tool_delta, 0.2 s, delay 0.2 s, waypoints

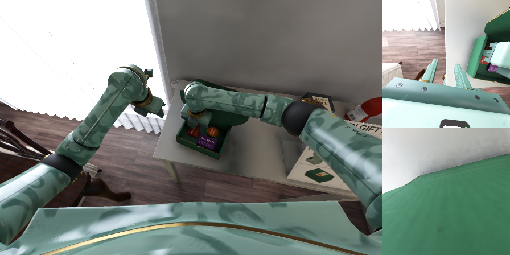R 21 558 320, 1 100 1, 91 -1 -42, 43. L -139 462 333, 10 97 24, 91 2 -42, 41. Base. Camera 584, 0 87 50, 100 0 0

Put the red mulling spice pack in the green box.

R500500505500500500498 L500500500500500500499 B500500500
